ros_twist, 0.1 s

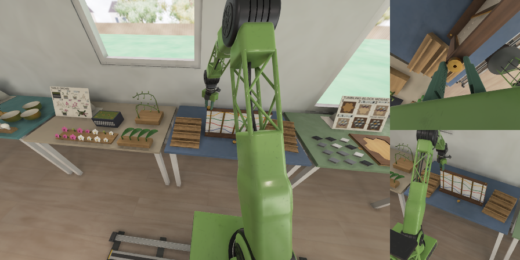R 859 192 1012, 0 0 -100, -55 -84 0, 36. Base. Camera 21 204 1588, 71 8 -70, 11 -99 0

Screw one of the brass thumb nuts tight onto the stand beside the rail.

twist: {linear: {x: 0.000, y: 0.000, z: 0.000}, angular: {x: 0.00, y: 0.00, z: 1.51}}
gripper: {position: 0.036}
cmd_vel: {linear: {x: 0.000, y: 0.000}, angular: {z: 0.00}}
